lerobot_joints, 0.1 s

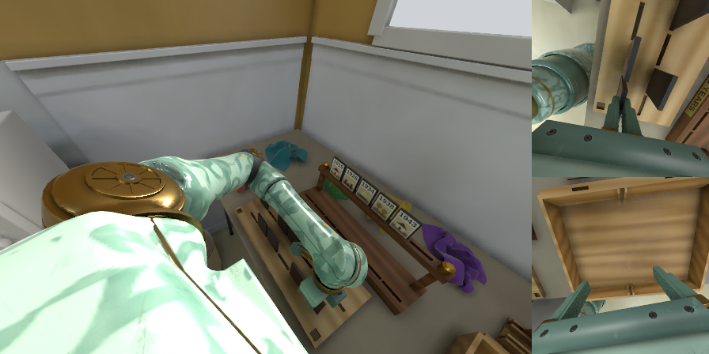R joints 101 80 -107 127 -126 96 18, 352 -355 981, 1 0 -100, 1 -100 0, 110. L joints 65 33 -96 124 90 -105 32, 297 99 858, 0 1 -100, 100 -10 0, 7. Torso joints 363. Base. Camera 107 66 1406, 45 58 -68, 79 -61 0
{"right_j1.pos": 101.4, "right_j2.pos": 80.1, "right_j3.pos": -107.3, "right_j4.pos": 127.3, "right_j5.pos": -125.7, "right_j6.pos": 95.7, "right_j7.pos": 18.4, "right_grip.pos": 100, "left_j1.pos": 65.5, "left_j2.pos": 32.6, "left_j3.pos": -96.2, "left_j4.pos": 124.5, "left_j5.pos": 89.6, "left_j6.pos": -105.2, "left_j7.pos": 31.9, "left_grip.pos": 6, "t1.pos": 363.4, "forward.pos": 0.0, "left.pos": 0.0, "turn_left.pos": 0.0}

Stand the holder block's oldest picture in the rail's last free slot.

{"right_j1.pos": 101.3, "right_j2.pos": 80.1, "right_j3.pos": -107.4, "right_j4.pos": 127.2, "right_j5.pos": -125.7, "right_j6.pos": 95.6, "right_j7.pos": 18.4, "right_grip.pos": 100, "left_j1.pos": 71.1, "left_j2.pos": 31.7, "left_j3.pos": -94.4, "left_j4.pos": 125.2, "left_j5.pos": 97.3, "left_j6.pos": -107.5, "left_j7.pos": 42.9, "left_grip.pos": 0, "t1.pos": 364.0, "forward.pos": 0.0, "left.pos": 0.0, "turn_left.pos": 0.0}
